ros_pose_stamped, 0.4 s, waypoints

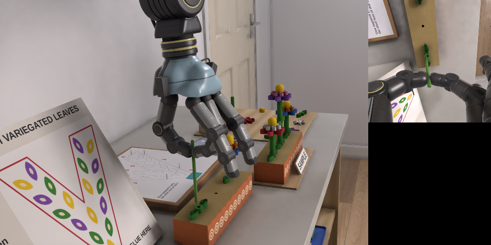R 496 739 163, -8 2 -100, -98 17 8, 0, tips 0 -15 157, 30 95 176, 0 9 159, -30 94 176. Camera 167 1375 442, 46 -84 -29, -89 -46 -7
pose: {position: {x: 0.4962, y: 0.7387, z: 0.1627}, orientation: {x: 0.645, y: -0.763, z: -0.033, w: 0.026}}
gripper: {position: 0.0003}
thumb: {thumb_x: 0.0000, thumb_y: -0.0146, thumb_z: 0.1575}
index: {index_x: 0.0303, index_y: 0.0949, index_z: 0.1759}
middle: {middle_x: 0.0000, middle_y: 0.0090, middle_z: 0.1594}
ring: {ring_x: -0.0303, ring_y: 0.0943, ring_z: 0.1762}

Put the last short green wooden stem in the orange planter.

pose: {position: {x: 0.4919, y: 0.7378, z: 0.1580}, orientation: {x: 0.645, y: -0.763, z: -0.033, w: 0.027}}
gripper: {position: 0.0000}
thumb: {thumb_x: 0.0000, thumb_y: -0.0090, thumb_z: 0.1544}
index: {index_x: 0.0303, index_y: 0.0945, index_z: 0.1761}
middle: {middle_x: 0.0000, middle_y: -0.0014, middle_z: 0.1535}
